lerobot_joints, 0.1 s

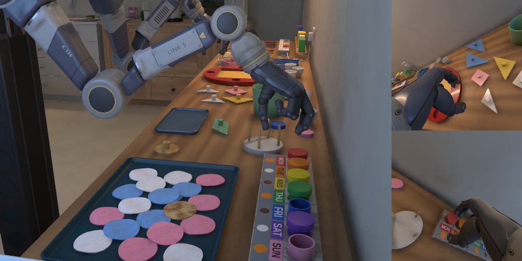R joints -8 44 5 73 -8 -80 6, 646 -157 99, 0 0 -100, 100 -6 0, 52, tips 15 13 124, 24 80 126, 6 80 125, -10 40 66, -22 39 59. L joints 77 32 -30 110 31 -100 -10, 381 480 143, 0 0 -100, -94 -35 0, 49, tips 15 -15 124, 24 -79 125, 6 -79 125, -10 -40 66, -21 -39 60. Torso joints 546. Base. Camera 650 -976 384, -21 91 -35, 98 22 -1
{"right_j1.pos": -8.2, "right_j2.pos": 43.5, "right_j3.pos": 4.5, "right_j4.pos": 73.2, "right_j5.pos": -7.6, "right_j6.pos": -79.5, "right_j7.pos": 6.1, "right_grip.pos": 54, "right_thumb_x.pos": 14.9, "right_thumb_y.pos": 13.4, "right_thumb_z.pos": 124.3, "right_index_x.pos": 23.7, "right_index_y.pos": 80.2, "right_index_z.pos": 125.5, "right_middle_x.pos": 6.2, "right_middle_y.pos": 80.3, "right_middle_z.pos": 125.2, "right_ring_x.pos": -9.8, "right_ring_y.pos": 40.2, "right_ring_z.pos": 65.5, "right_little_x.pos": -21.6, "right_little_y.pos": 39.4, "right_little_z.pos": 59.3, "left_j1.pos": 77.4, "left_j2.pos": 31.6, "left_j3.pos": -30.3, "left_j4.pos": 110.4, "left_j5.pos": 31.1, "left_j6.pos": -99.8, "left_j7.pos": -9.6, "left_grip.pos": 51, "left_thumb_x.pos": 14.8, "left_thumb_y.pos": -15.1, "left_thumb_z.pos": 124.4, "left_index_x.pos": 24.1, "left_index_y.pos": -78.5, "left_index_z.pos": 125.1, "left_middle_x.pos": 5.9, "left_middle_y.pos": -78.8, "left_middle_z.pos": 125.2, "left_ring_x.pos": -9.8, "left_ring_y.pos": -40.1, "left_ring_z.pos": 66.0, "left_little_x.pos": -21.0, "left_little_y.pos": -39.4, "left_little_z.pos": 59.8, "t1.pos": 546.2, "forward.pos": 0.0, "left.pos": 0.0, "turn_left.pos": 0.0}

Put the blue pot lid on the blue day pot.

{"right_j1.pos": -13.8, "right_j2.pos": 44.6, "right_j3.pos": 2.8, "right_j4.pos": 71.4, "right_j5.pos": -11.1, "right_j6.pos": -79.9, "right_j7.pos": 14.0, "right_grip.pos": 54, "right_thumb_x.pos": 15.0, "right_thumb_y.pos": 13.4, "right_thumb_z.pos": 124.3, "right_index_x.pos": 23.7, "right_index_y.pos": 79.6, "right_index_z.pos": 125.6, "right_middle_x.pos": 6.3, "right_middle_y.pos": 80.2, "right_middle_z.pos": 125.1, "right_ring_x.pos": -9.9, "right_ring_y.pos": 40.2, "right_ring_z.pos": 65.1, "right_little_x.pos": -20.9, "right_little_y.pos": 38.8, "right_little_z.pos": 59.5, "left_j1.pos": 77.4, "left_j2.pos": 31.6, "left_j3.pos": -30.3, "left_j4.pos": 110.4, "left_j5.pos": 31.1, "left_j6.pos": -99.8, "left_j7.pos": -9.7, "left_grip.pos": 51, "left_thumb_x.pos": 14.9, "left_thumb_y.pos": -15.0, "left_thumb_z.pos": 124.4, "left_index_x.pos": 24.2, "left_index_y.pos": -79.0, "left_index_z.pos": 125.5, "left_middle_x.pos": 6.4, "left_middle_y.pos": -79.0, "left_middle_z.pos": 125.6, "left_ring_x.pos": -9.9, "left_ring_y.pos": -40.2, "left_ring_z.pos": 65.3, "left_little_x.pos": -21.6, "left_little_y.pos": -39.4, "left_little_z.pos": 59.3, "t1.pos": 546.2, "forward.pos": 0.2, "left.pos": -0.1, "turn_left.pos": 0.0}
